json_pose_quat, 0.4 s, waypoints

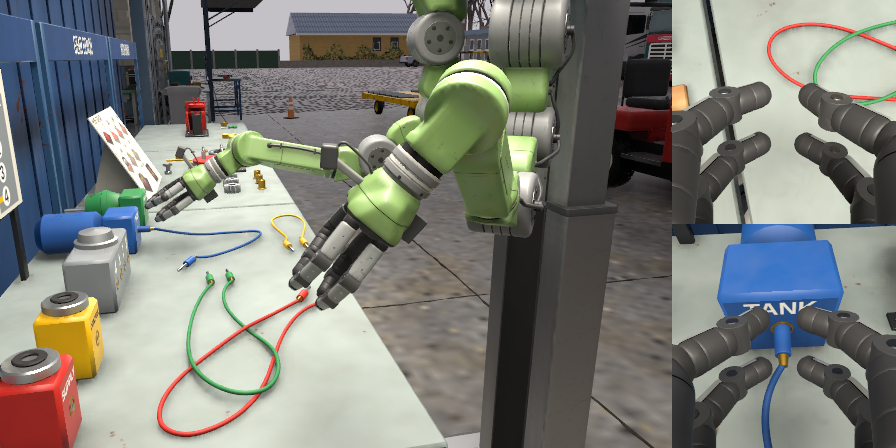R 721 -277 91, 86 -2 -52, -3 -100 0, 16, tips 18 -16 147, 18 16 147, -18 16 146, -18 -16 146. L 491 480 184, 62 -16 -77, -25 -97 0, 16, tips 18 16 147, 18 -16 147, -18 -16 146, -18 16 147. Base. Camera 597 1068 427, -21 -94 -28, -98 22 -1
{"right": {"position": [0.721, -0.277, 0.091], "rotation": [0.006, 0.871, -0.014, 0.491], "gripper": 0.016, "thumb": [0.018, -0.016, 0.147], "index": [0.018, 0.016, 0.147], "middle": [-0.018, 0.016, 0.146], "ring": [-0.018, -0.016, 0.146]}, "left": {"position": [0.491, 0.480, 0.184], "rotation": [0.043, 0.932, -0.118, 0.339], "gripper": 0.016, "thumb": [0.018, 0.016, 0.147], "index": [0.018, -0.016, 0.147], "middle": [-0.018, -0.016, 0.146], "ring": [-0.018, 0.016, 0.147]}, "base": [0.000, 0.000, 0.000]}

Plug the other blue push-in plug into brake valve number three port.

{"right": {"position": [0.652, -0.263, 0.131], "rotation": [-0.031, 0.905, 0.085, 0.416], "gripper": 0.015}, "left": {"position": [0.490, 0.481, 0.184], "gripper": 0.017, "middle": [-0.018, -0.017, 0.147]}}
